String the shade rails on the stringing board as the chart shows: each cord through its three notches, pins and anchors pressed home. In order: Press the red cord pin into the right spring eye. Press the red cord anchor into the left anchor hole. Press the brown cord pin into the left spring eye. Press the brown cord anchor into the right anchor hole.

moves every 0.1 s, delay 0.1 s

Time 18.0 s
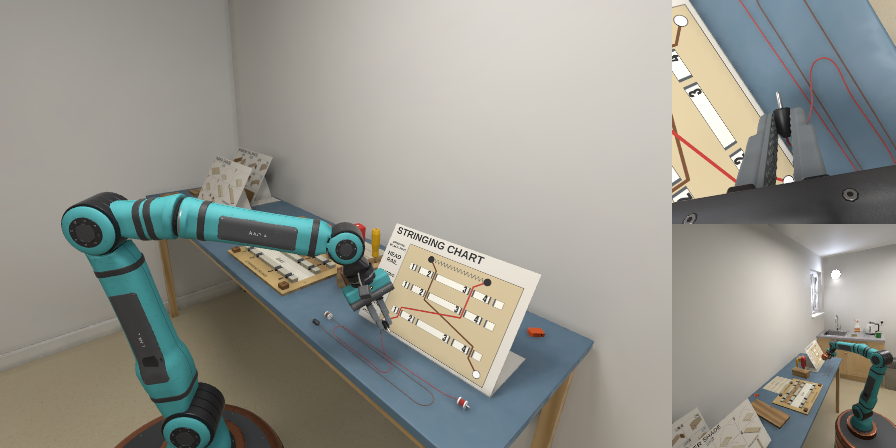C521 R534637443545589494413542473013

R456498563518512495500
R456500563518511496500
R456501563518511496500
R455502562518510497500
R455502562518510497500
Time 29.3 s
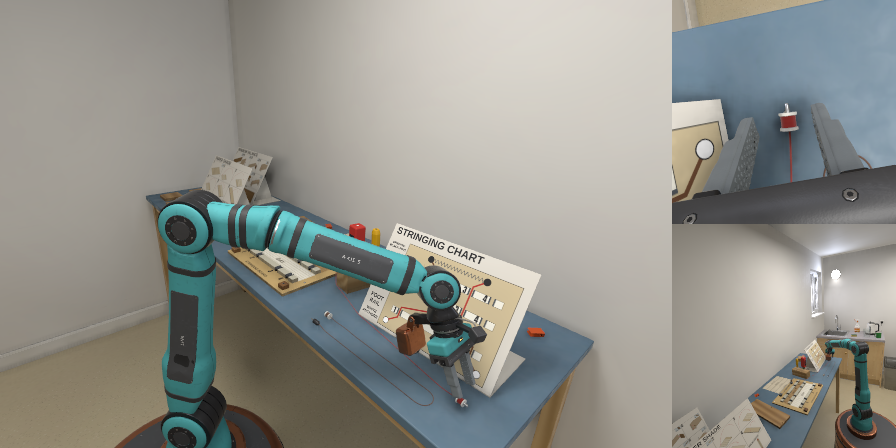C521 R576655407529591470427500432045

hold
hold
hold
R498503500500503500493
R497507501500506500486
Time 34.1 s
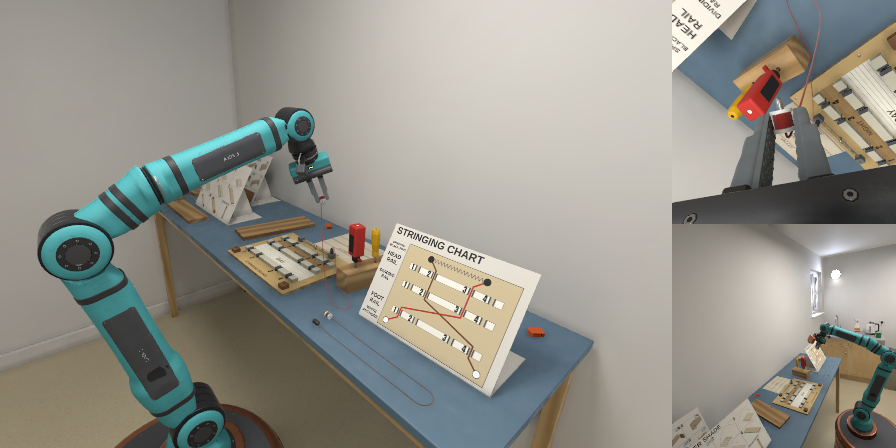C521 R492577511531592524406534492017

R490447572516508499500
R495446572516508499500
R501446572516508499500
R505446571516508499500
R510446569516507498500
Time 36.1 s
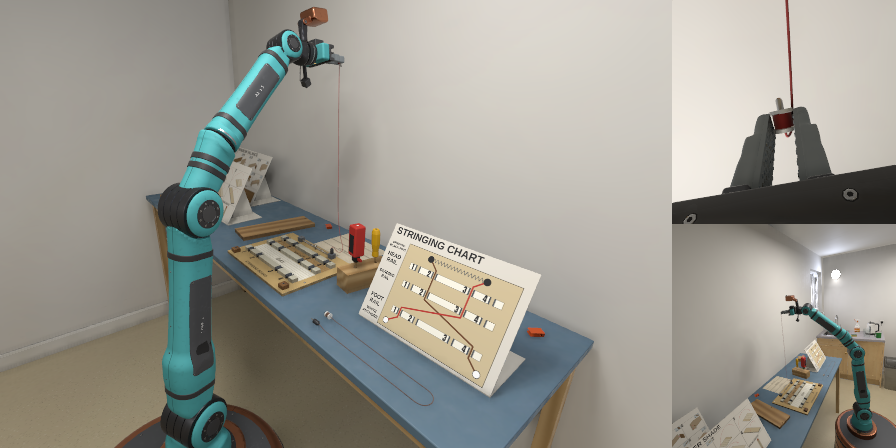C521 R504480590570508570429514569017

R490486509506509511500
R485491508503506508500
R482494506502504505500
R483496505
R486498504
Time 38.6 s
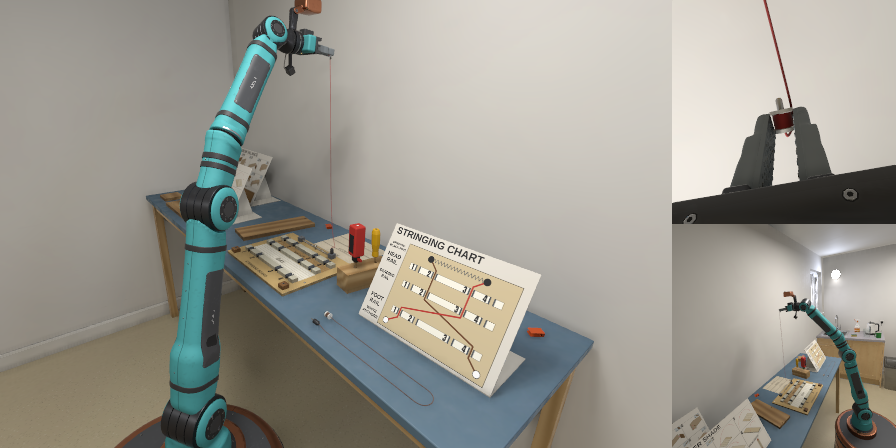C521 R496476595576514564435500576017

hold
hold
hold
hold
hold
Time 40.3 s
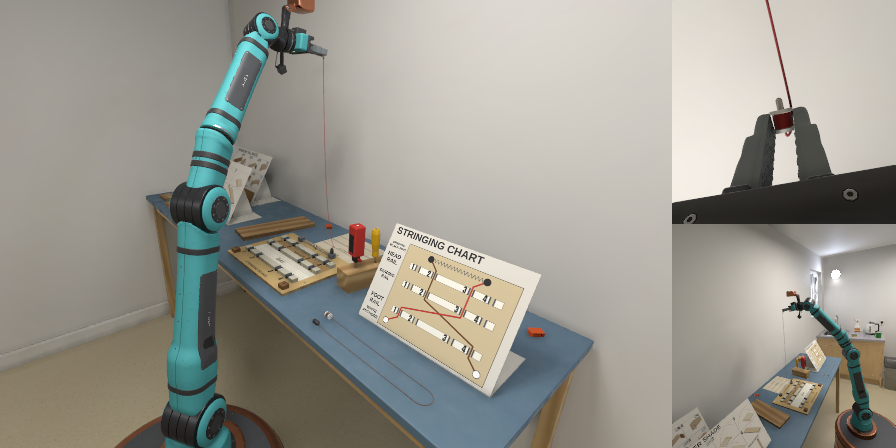C521 R490476589575518563436500576017

R483503482495500507500
R484503482495500507500
R486504482495500507500
R487505482494500507500
R488507482494500508500
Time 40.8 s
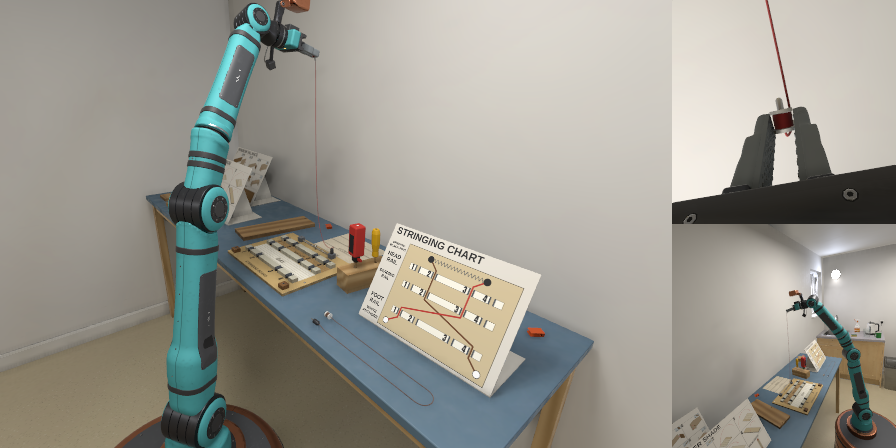C521 R483478583573529562435500576017

R488515481492500510500
R488525481491500513500
R488532481489500514500
R489535480489500514500
R490533482489500514500
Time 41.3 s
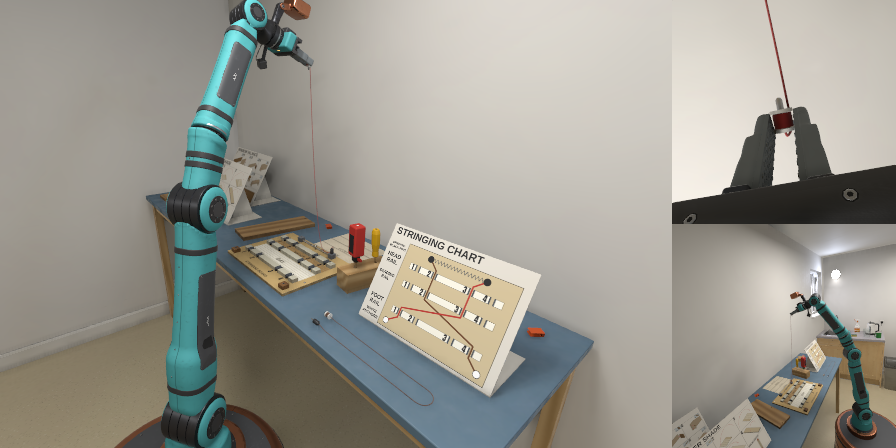C521 R479486576567547557435500576017

R491528482490500513500
R492522483491500512500
R491518482491500511500
R489515481492500510500
R487514480493500509500
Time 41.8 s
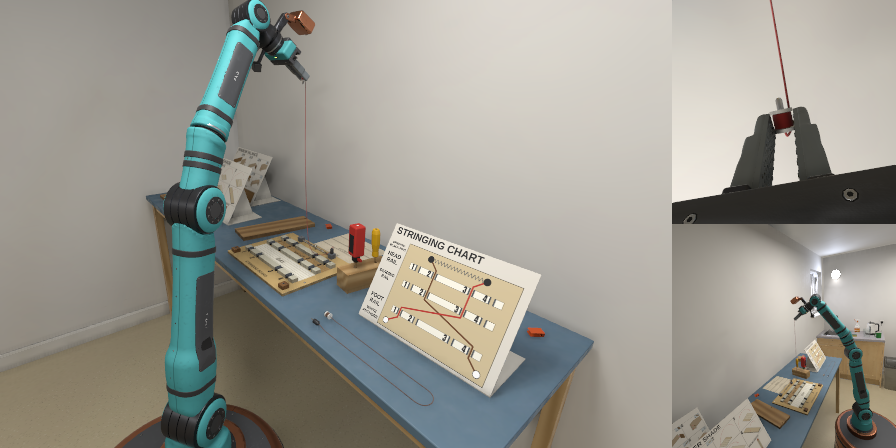C521 R476497569558565549435500576017

R484512479494500508500
R482511478494500507500
R480511479495500507500
R479512480494500507500
R477512483494500507500
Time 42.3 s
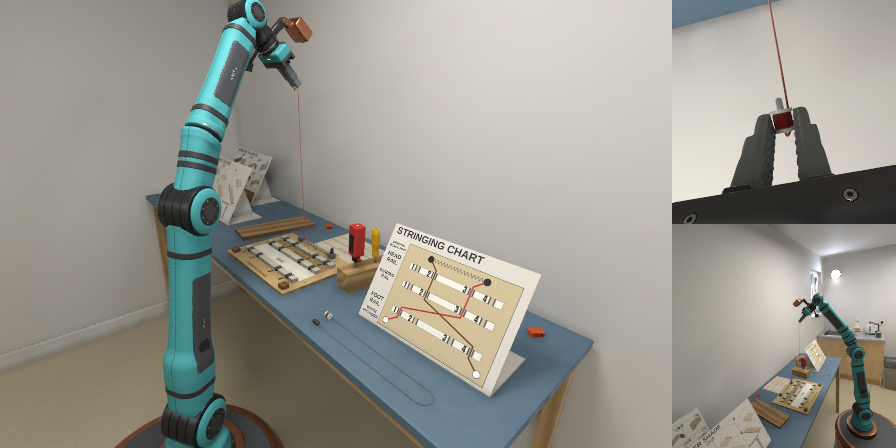C521 R470503561551574543435500576017

R477514486494500507500
R477520492494500508500
R478527496493500509500
R478533501493500510500
R478536506493500509500
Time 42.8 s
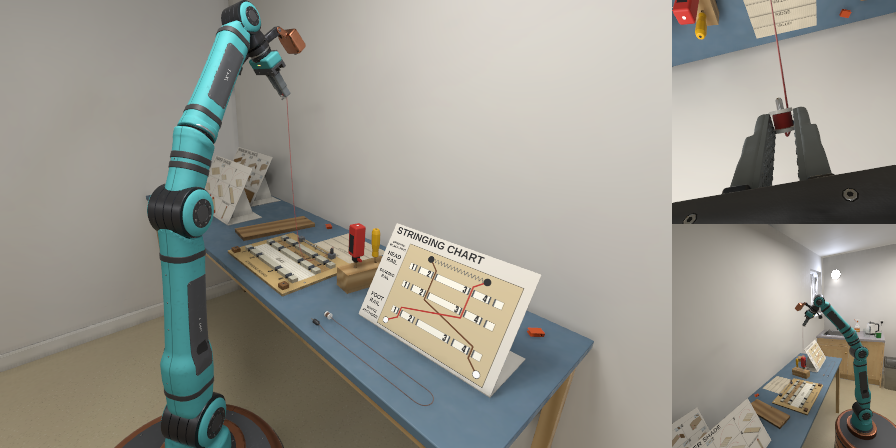C521 R461511557543583536435500576017

R478536512494500508500
R478534517495500507500
R479531522496500506500
R480528527
R481527534498500504500
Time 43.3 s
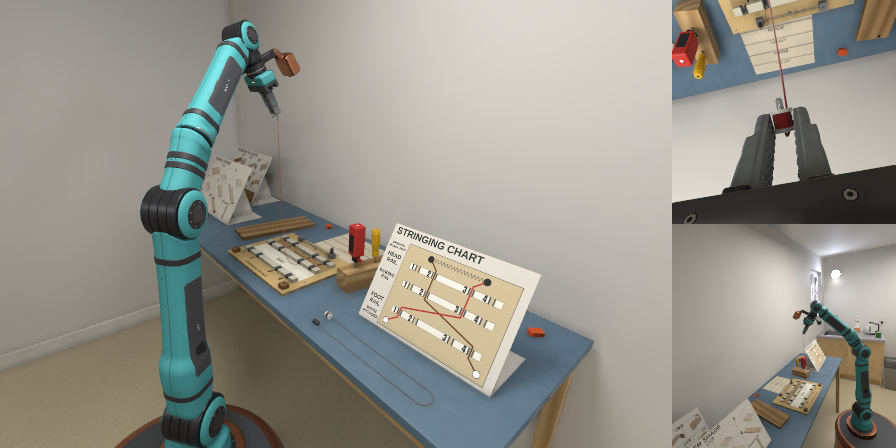C521 R452525563535589529435500576017

R481527539498500503500
R482531542498500503500
R482537544498500503500
R481541542
R480544539499500502500
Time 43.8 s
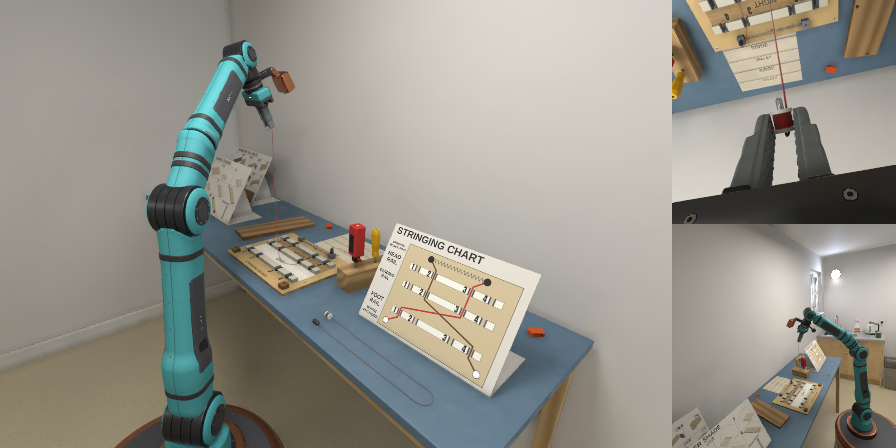C521 R444538580531592526436501576017

R479545533
R478545529500500502500
R477542523500499502500
R476538518
R475531511
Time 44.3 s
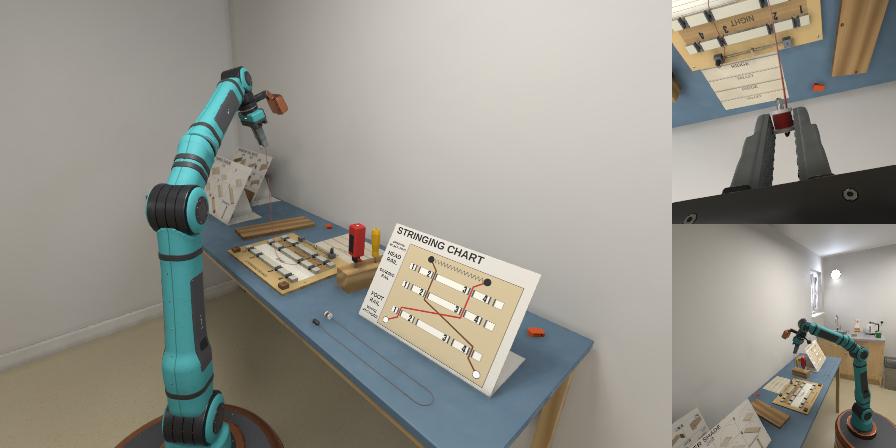C521 R435556593529592524435500576017

R474525505
R472523497500500500500
R470524490
R469528484
R469531479
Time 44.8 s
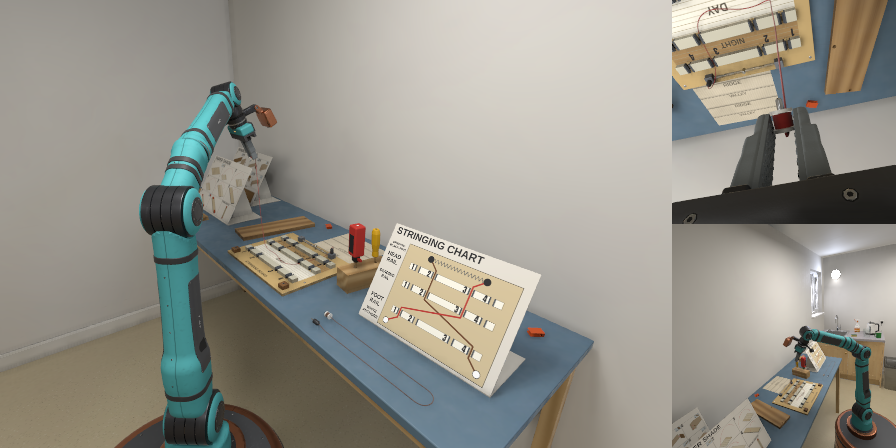C521 R424568593529592524435500576017

R470534476
R470534474
R472535474
R473534474
R477532476
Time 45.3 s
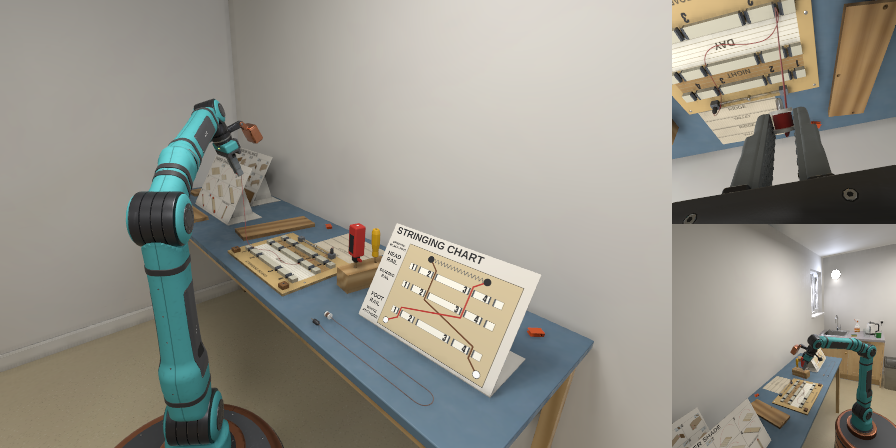C521 R412581584529592524435500576017

R479529479
R483522482
R486516485
R489508488
R492503491
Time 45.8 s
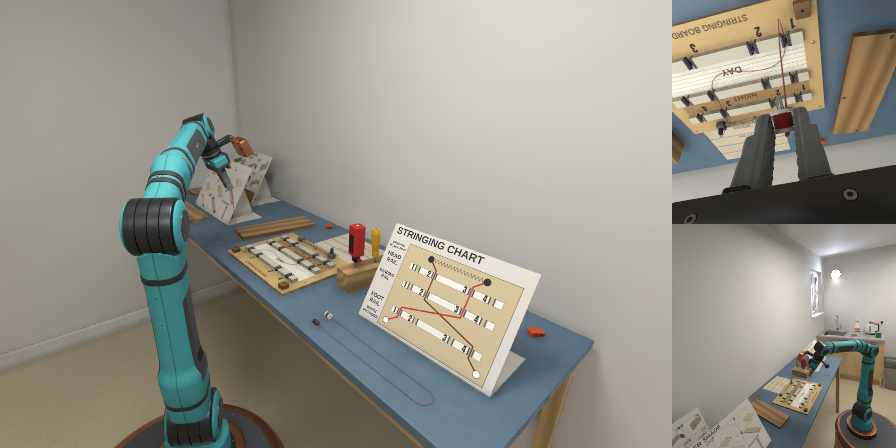C521 R405592576529592524435500576017

hold
hold
hold
hold
hold
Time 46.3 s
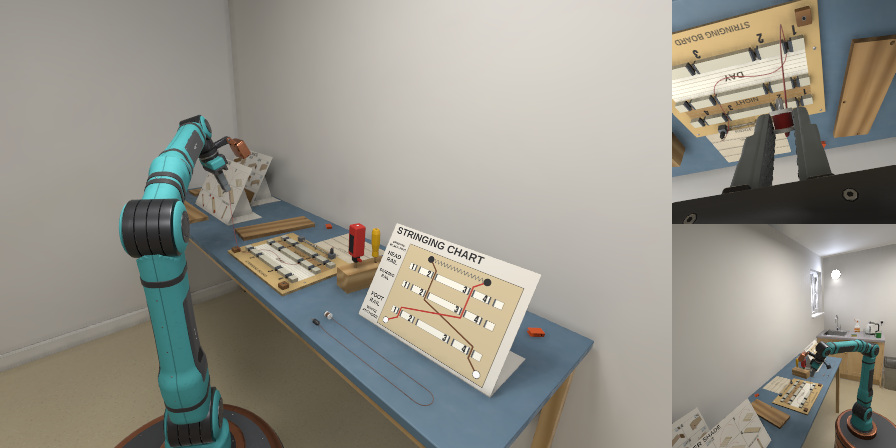C521 R403592575529593524435500576017

hold
hold
hold
R490507500502500498500
R480517502504500495500
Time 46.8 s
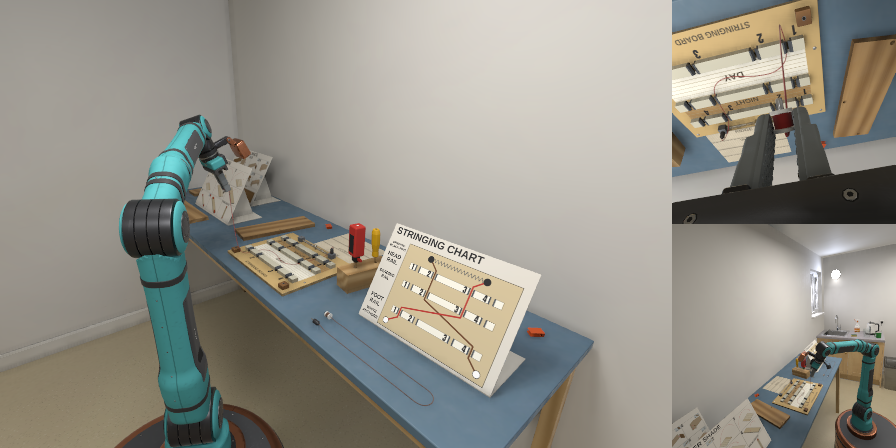C521 R403592575529593524435500576017

R470529510507500492500
R465538519509500489500
R465543530510500488500
R467546537511500487500
R469546542511499487500
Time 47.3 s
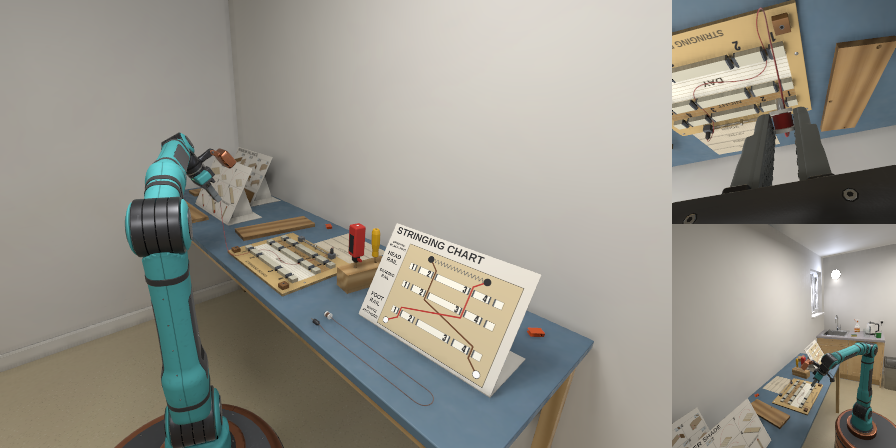C521 R391606582541585533436501577017

R473546543511499487500
R484548543511499487500
R499549541512500486500
R518550536512500486500
R533548528512499486500
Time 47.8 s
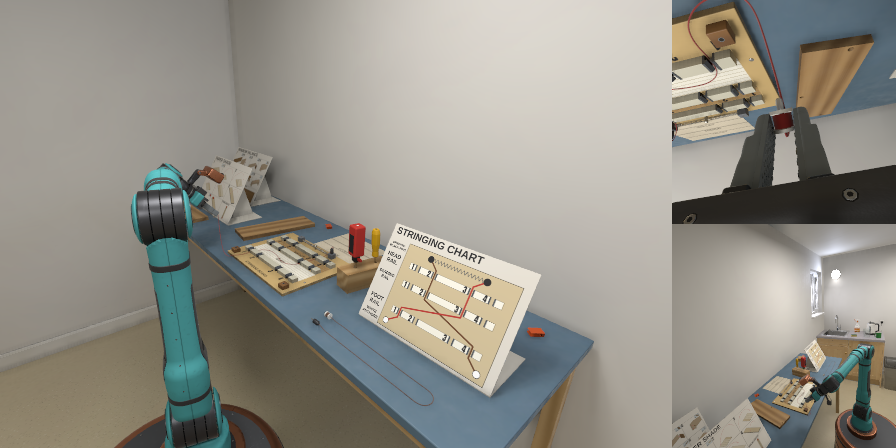C521 R384626599555570546436500577017

R541542506512499485500
R543537484513499485500
R538531465512500486500
R531527457510500488500
R520527466506500492500
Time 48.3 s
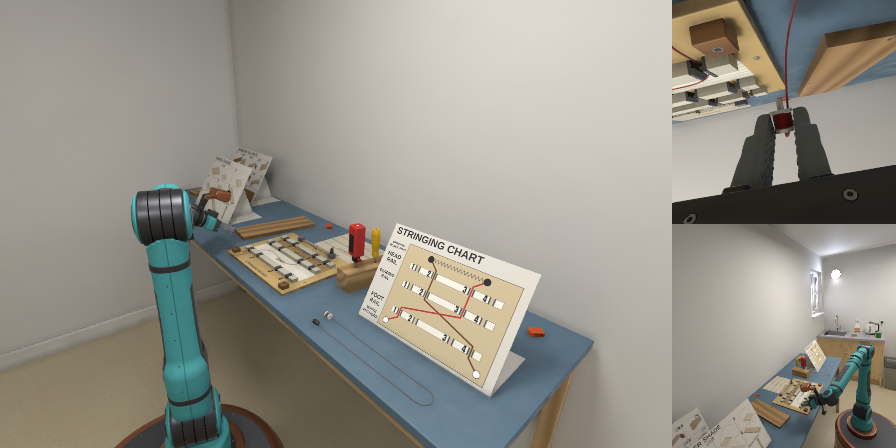C521 R399642598566549557435499576017

R511527479503500495500
R505520491
R502511496
hold
hold
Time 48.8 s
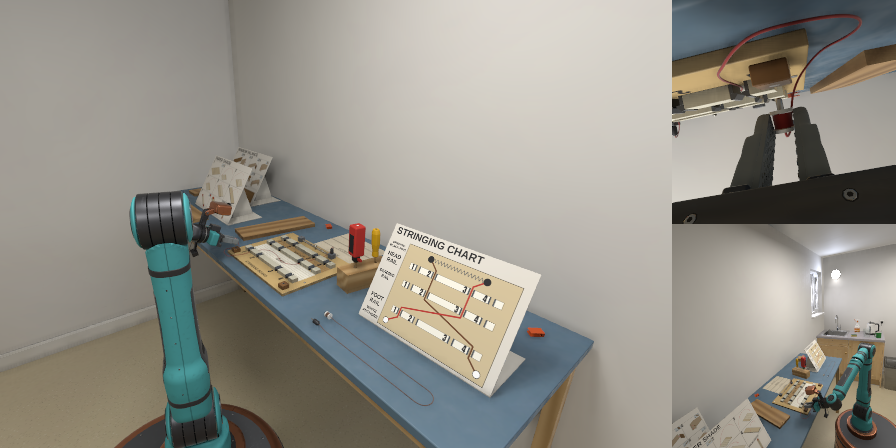C521 R403650592569542559435500576017

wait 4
R501499499
hold
hold
hold
R500503499499500501500
R500507500499500503500
R500510500
R500511499499500502500
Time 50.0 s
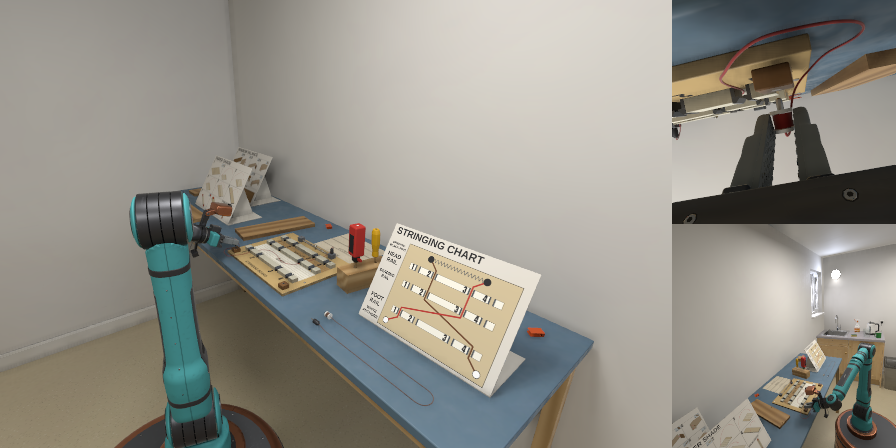C521 R403652592569544558435500576017

R500510499
R500512500
hold
hold
hold
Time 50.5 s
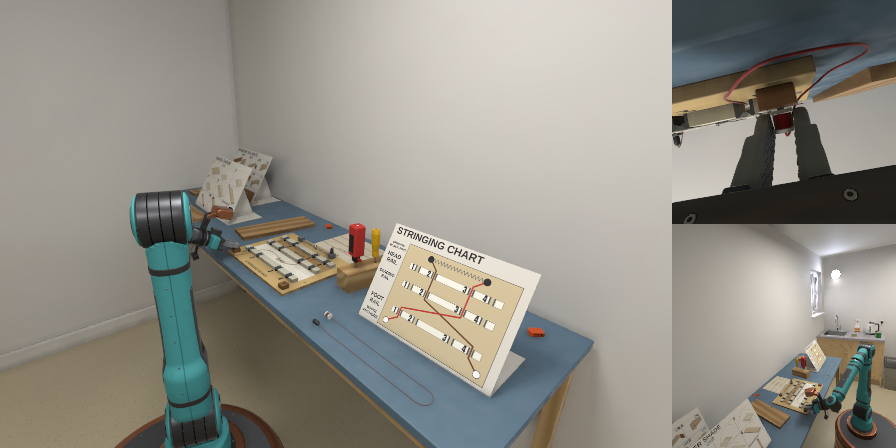C521 R403655592568544558435500576017

hold
R500501500
R500498500
R500497500
hold
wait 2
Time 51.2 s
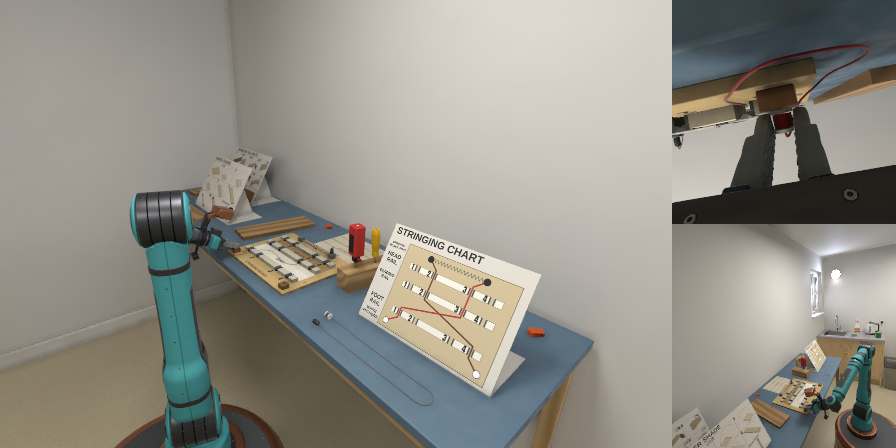C521 R403655592568545557435500576017

R500498499500500500500
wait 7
R500498499500500500515
R500498499501500500500
hold
hold
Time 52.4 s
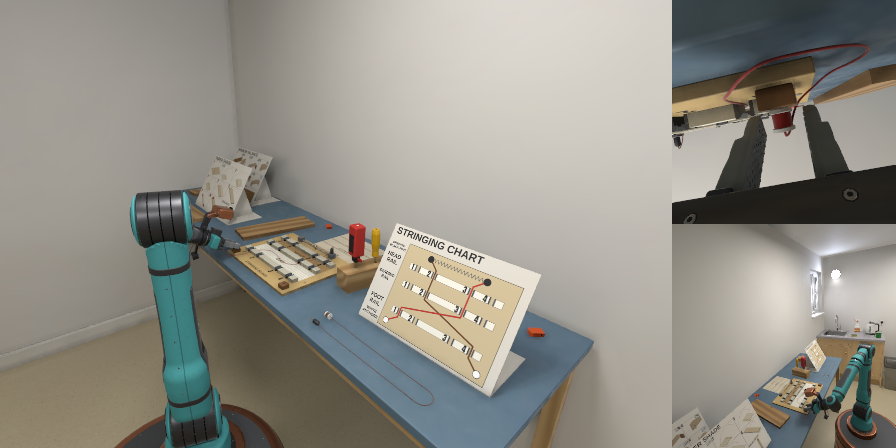C521 R403655592568546557436500576032

R500497499501500500503
R497489497
R496480493501500501504
R497467484501501505500
R503461473502502509500
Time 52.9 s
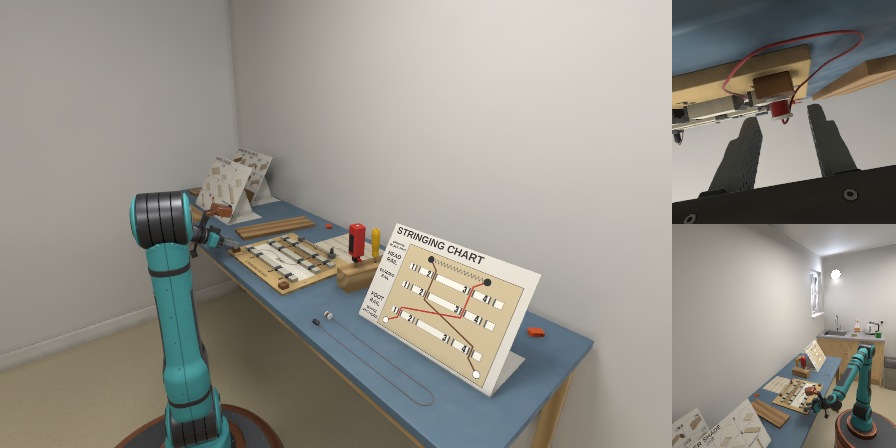C521 R402652591568545558436499576039

R516464461503505517500
R528472452504508524500
R537479446504510528500
R540482444504511529504
R541483443503512529500
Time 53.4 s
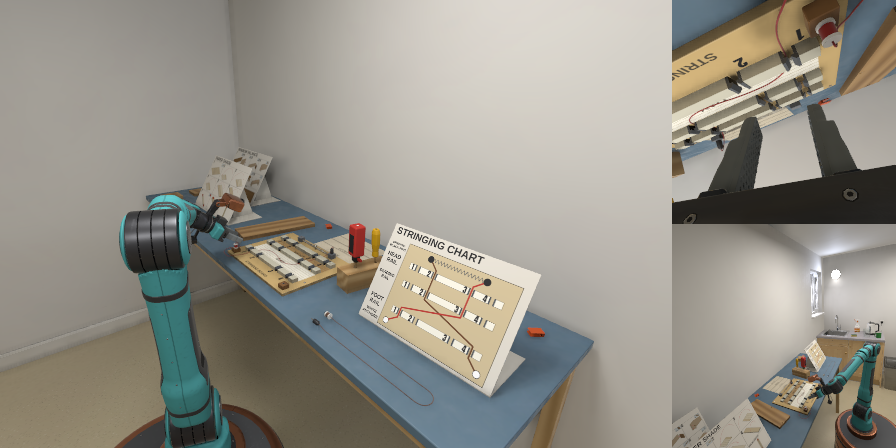C521 R412640575558561554446480581039

R540483443502513529500
R539484445502513528500
R538485447501514527500
R536487449501514525500
R535489451500514523500
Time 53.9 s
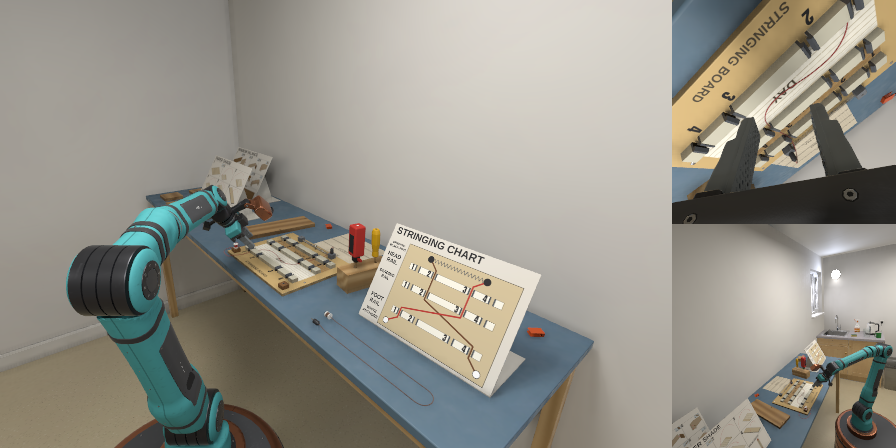C521 R429634554538580546473462588043

R533492454500513521503
R531494456500513520500
R530496458500513519500
R530497458500513518500
R530499459500513517500
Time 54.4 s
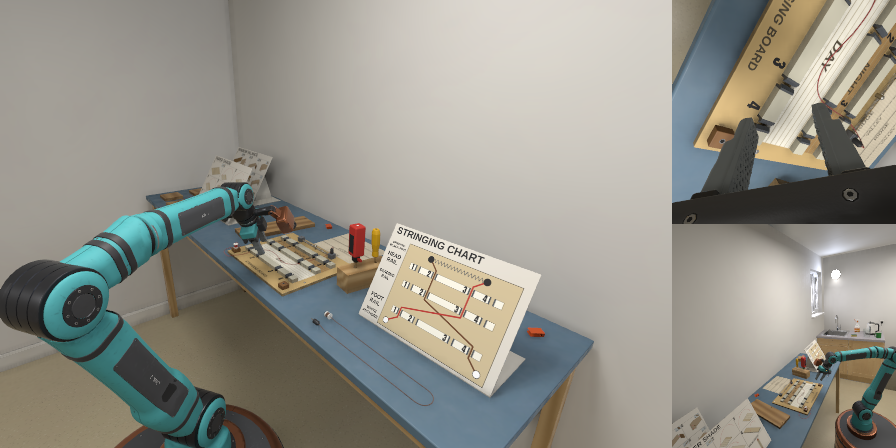C521 R443631536520589541502458591046

R530500460500513516500
R529501460499513515500
R529503460499513515500
R530504460499513515500
R531505459499513516500
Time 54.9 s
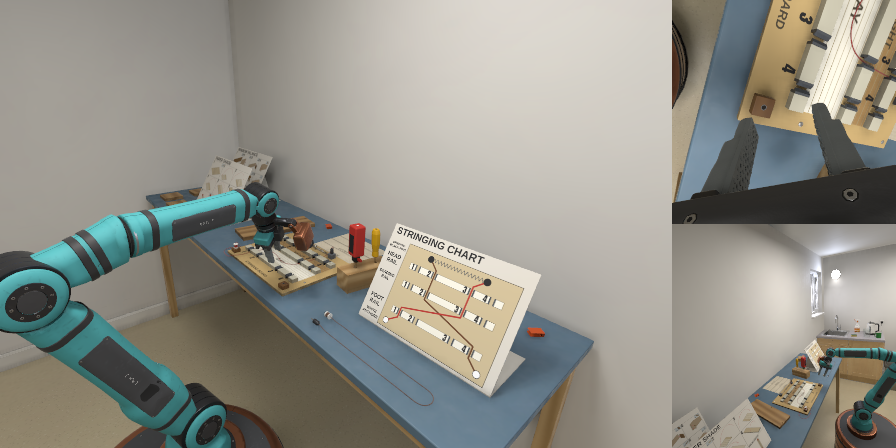C521 R455632520506592538527461588046

R531506458498513516500
R532508457498513516500
R533509456498514516500
R534510454498515517500
R536511451497516518500
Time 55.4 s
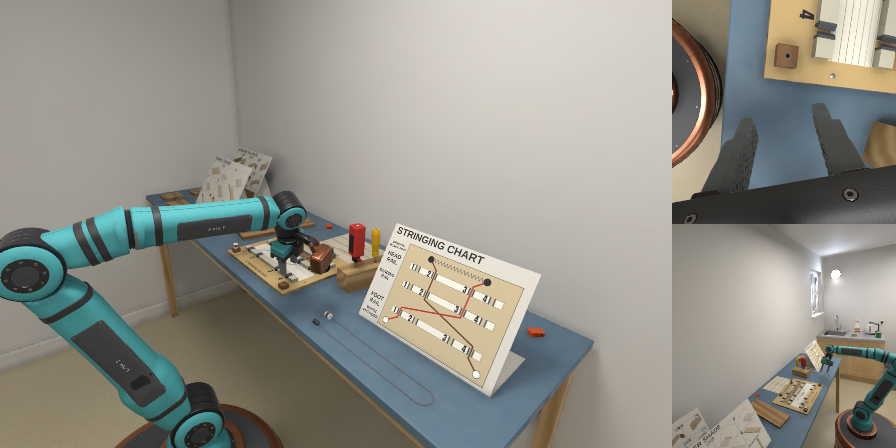C521 R469634504492592537550471581046

R538512448497516519500
R540514446496517520500
R541516444496517521500
R536525451495515518500
R527539462496511514500
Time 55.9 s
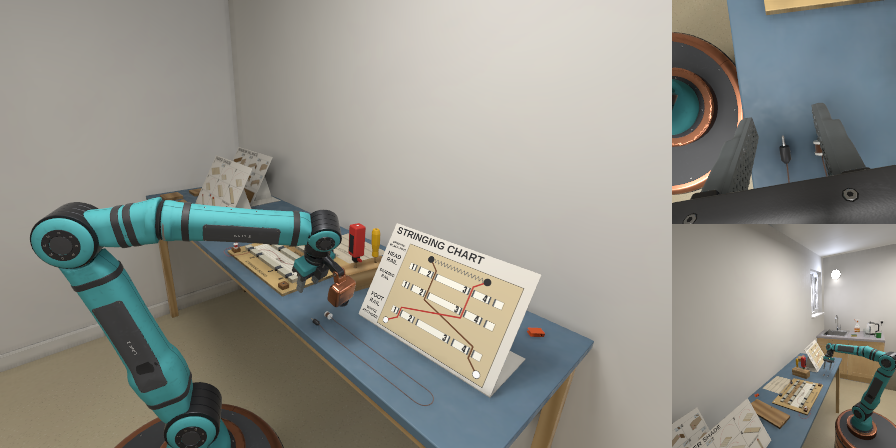C521 R485639485477590538573490568046

R515546476496506509500
R507546487
R502534495498501502500
R500520498
hold
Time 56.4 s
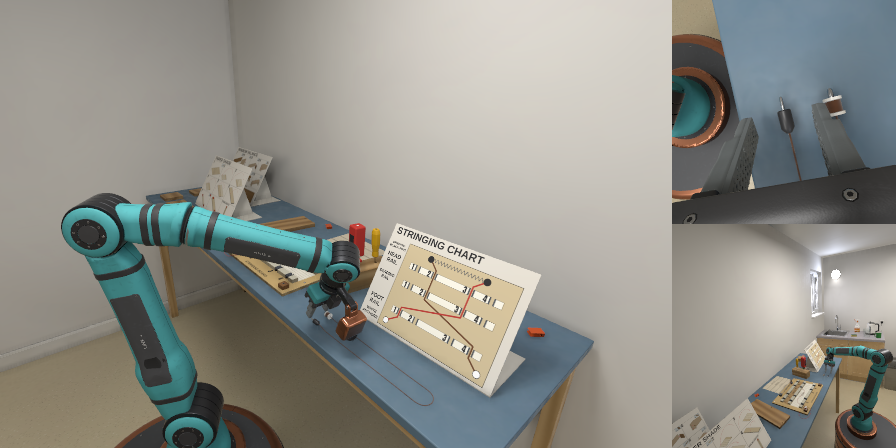C521 R491655477471588537578500562046

hold
hold
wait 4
R498500500
hold
hold
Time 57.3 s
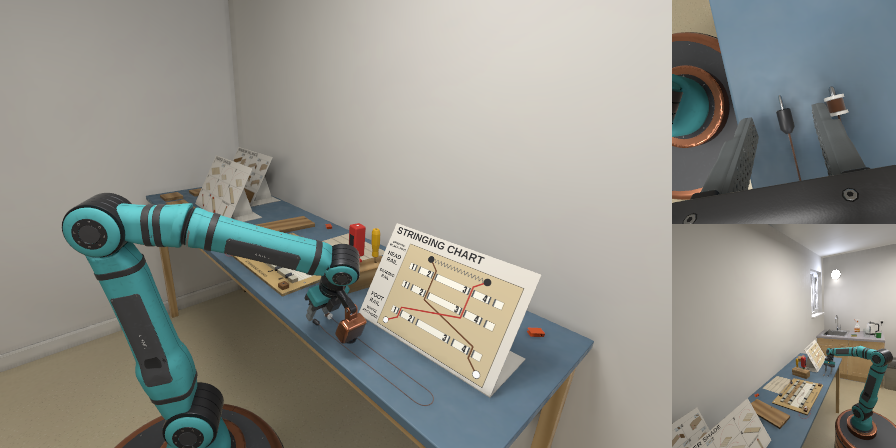C521 R491657477471588536579500562046

hold
R499500500500499500481
R499506499500498500500
R498514499501496500478
R498518499
R499517500
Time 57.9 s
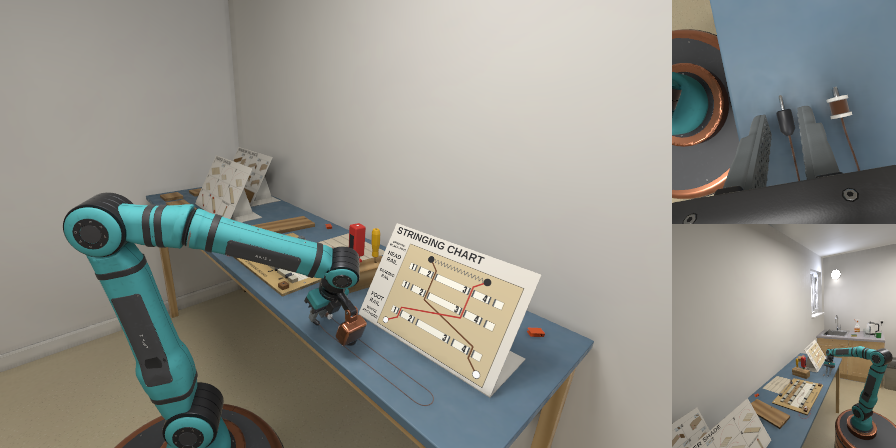C521 R490659477470588536577500564024

R499511500
R499506499
R499502499
hold
hold
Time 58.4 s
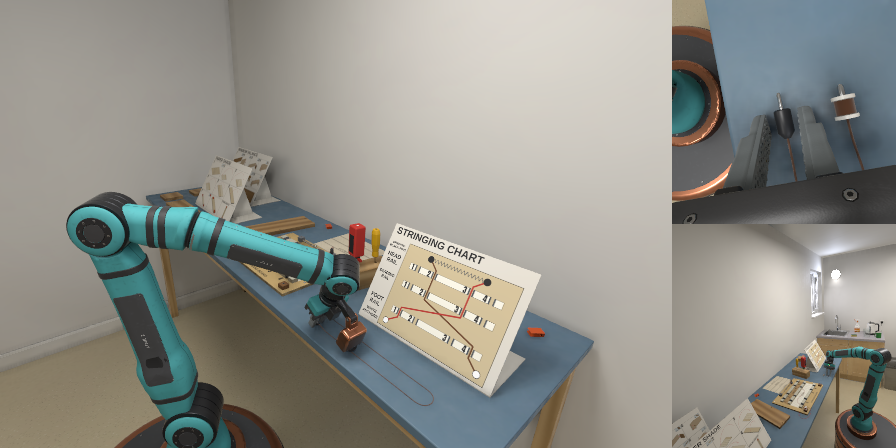C521 R490663477469588536576500565024

R499499500500499500476
hold
hold
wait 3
R499486499
R499472501500500499500
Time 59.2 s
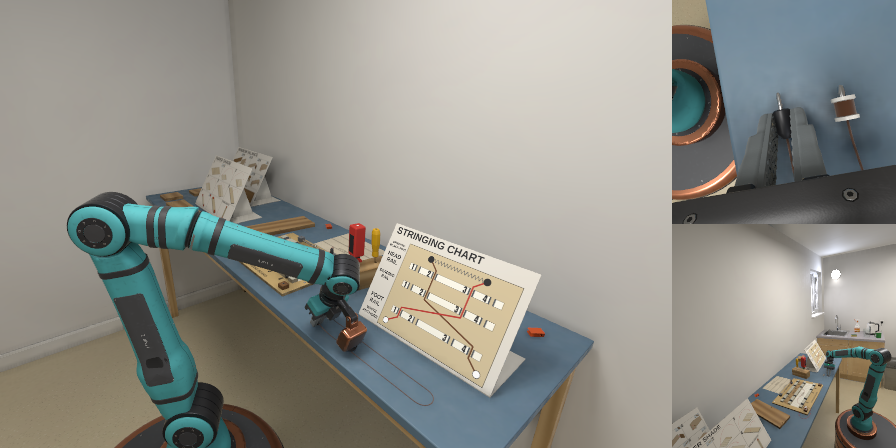C521 R490663477469588536576500565013

R495458507500499496500
R489452517500498493500
R480459531499495488500
R473471544499494484500
R470482550499492481500
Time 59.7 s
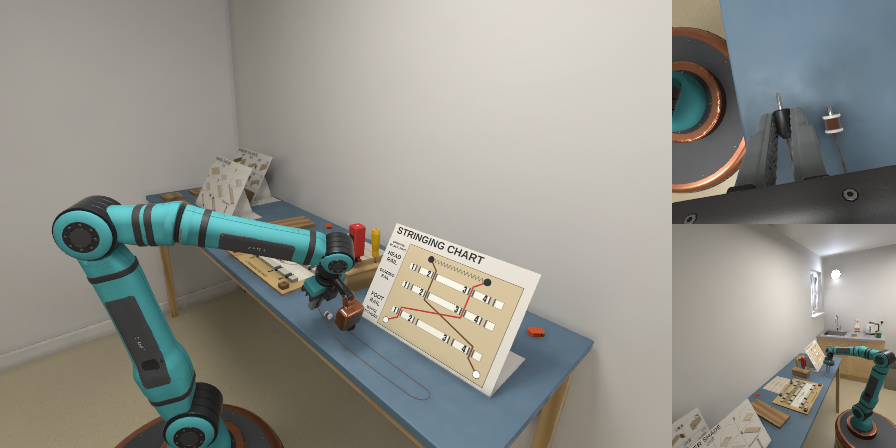C521 R488649482474590535574496567013

R470487550499492481500
R471489548499492482500
R473490546499493483500
R474491544498493483500
R475491543498493483500
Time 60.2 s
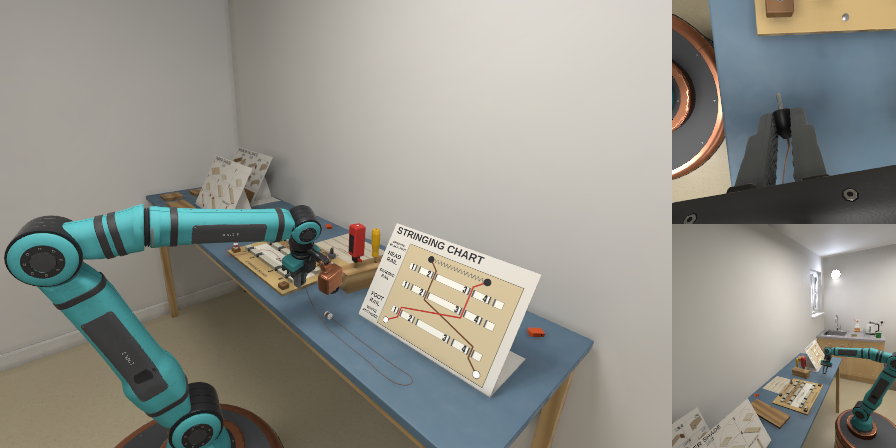C521 R476644501494595530563480575013

R476492543498493484500
R477492543498493485500
R478493544497493485500
R479494544497493485500
R479494546496493485500
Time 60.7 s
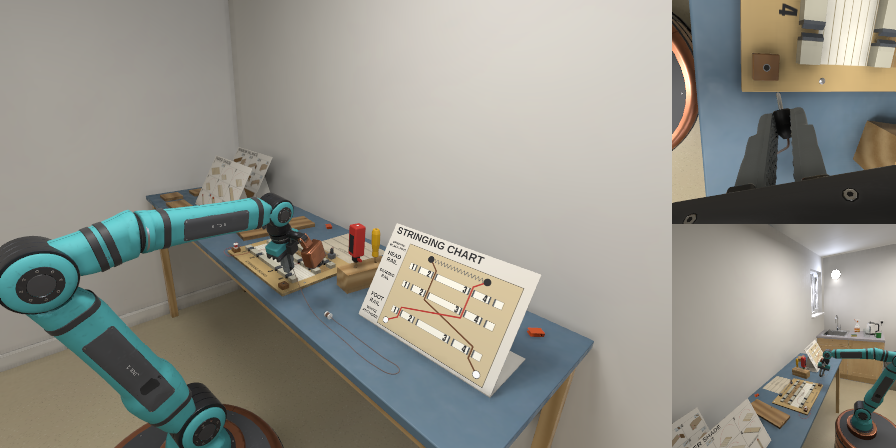C521 R466641518513595527550470581013

R480495549496493485500
R480496553495493485500
R480497558494492484500
R481498562493492483500
R482499566493492482500
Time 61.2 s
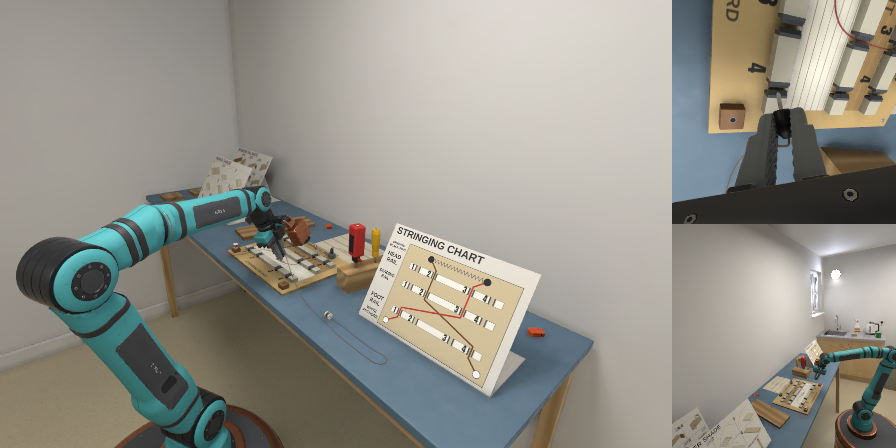C521 R457639537532592523535466588013

R483500568493492482500
R485500569492492482500
R486501568492492483500
R489501568491493483500
R492501569491493483500
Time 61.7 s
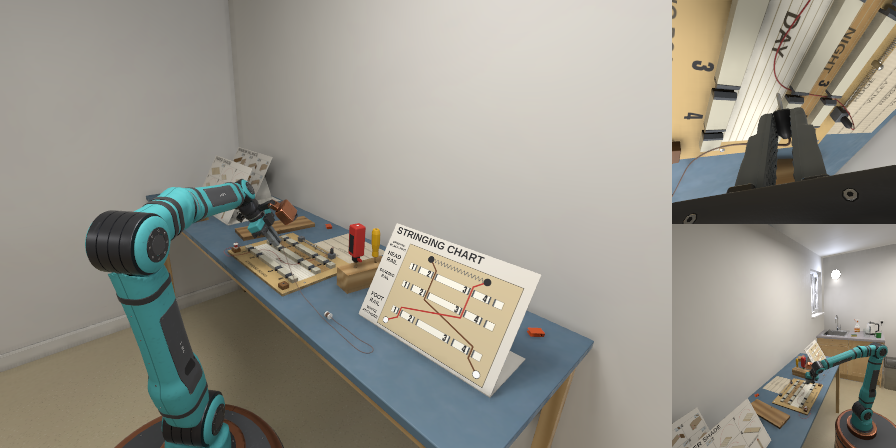C521 R450639564552584518517470594013

R499502569491493482500
R506503568490493482500
R516503566489494482500
R525503564489494482500
R534504561489495482500
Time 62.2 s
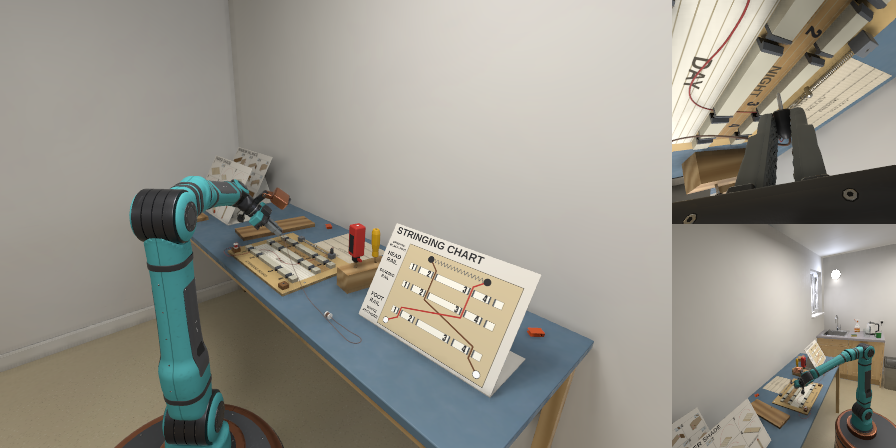C521 R449640592570571513501481598013

R540504558489495483500
R541506552489496484500
R538509546490496486500
R527515532493497489500
R517520518
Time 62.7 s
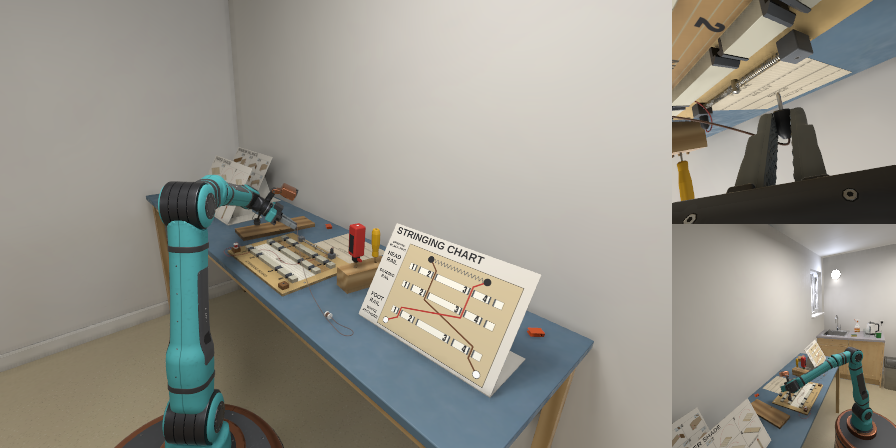C521 R462643616583555508492496600013

R508517506
hold
hold
hold
hold
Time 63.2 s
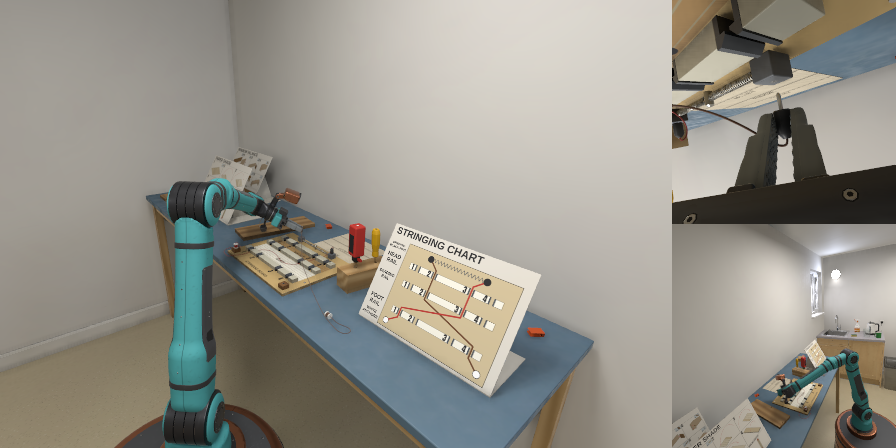C521 R466648621586550508491500600013

hold
hold
hold
R500498498
R501498498
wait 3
R500503498
R500507497
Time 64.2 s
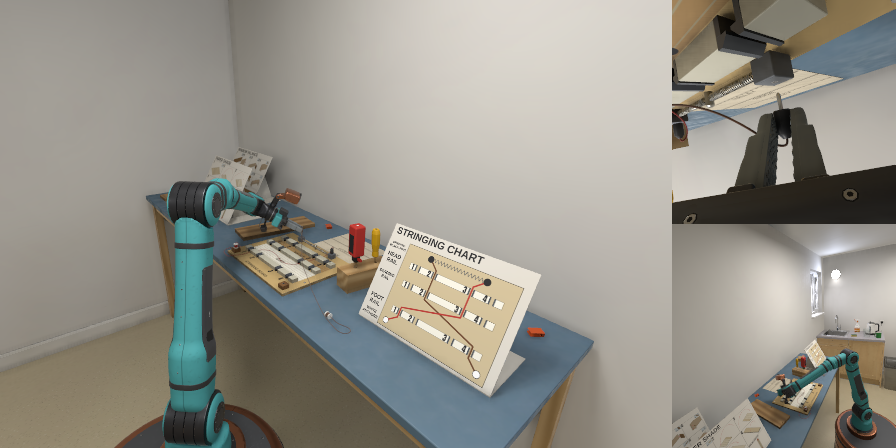C521 R467648621586550508491500600013

R500510498
R500510498
R500509499
R499510498
R499511498
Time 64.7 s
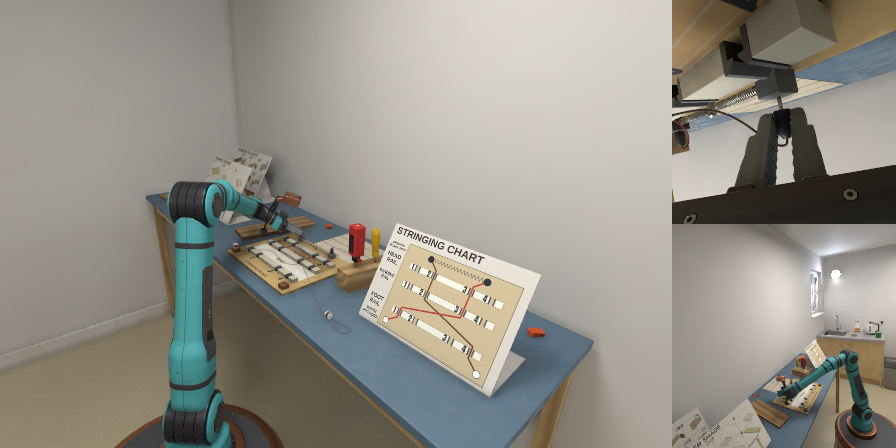C521 R467652620587549508490500600013

R499510498
R499510498
hold
hold
hold
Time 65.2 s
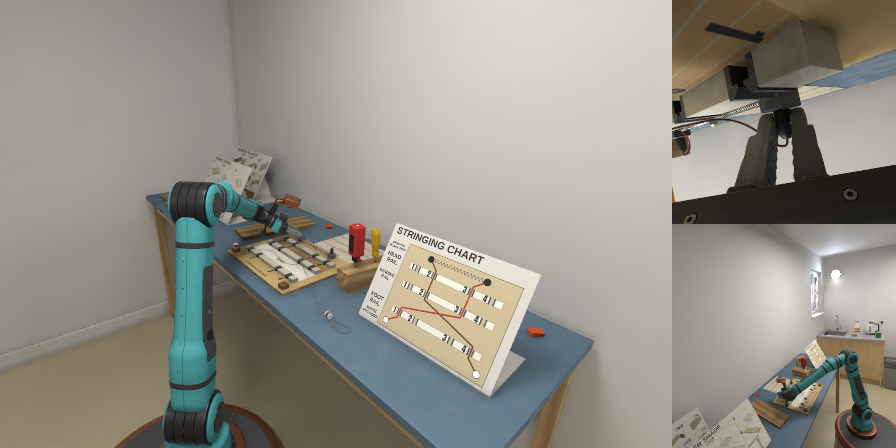C521 R467654620587548509490499600013

R500501498
R500498498
R500497498
hold
hold
R499497498500500500519
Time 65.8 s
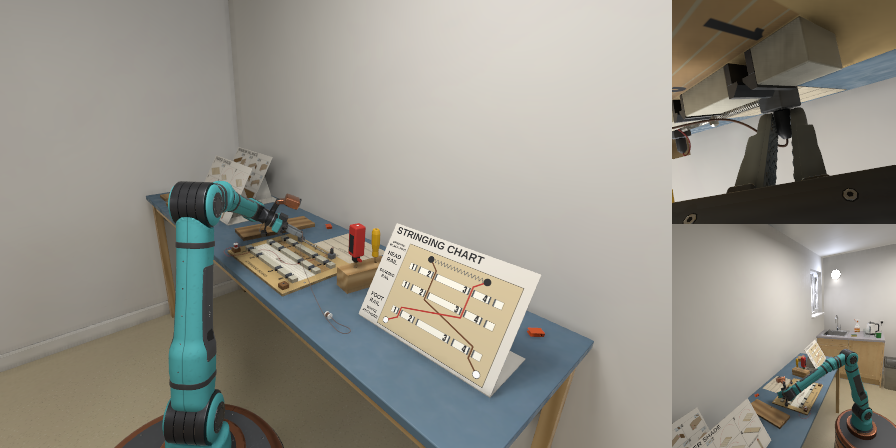C521 R467654620586550508491500600013

hold
R499498498
hold
R500498499500500500503
R498491499
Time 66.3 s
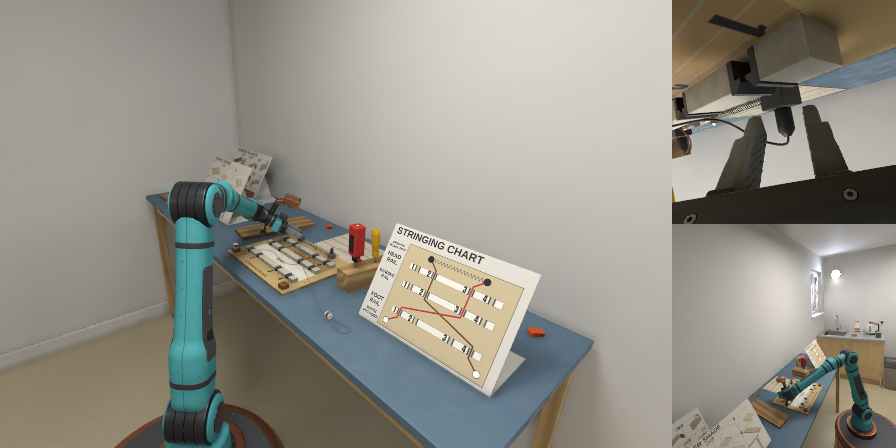C521 R466654620586550508491500600032

R494482498500500501504
R488469491502500503500
R484460482504501506500
R484460465508502511500
R486468450511503516500
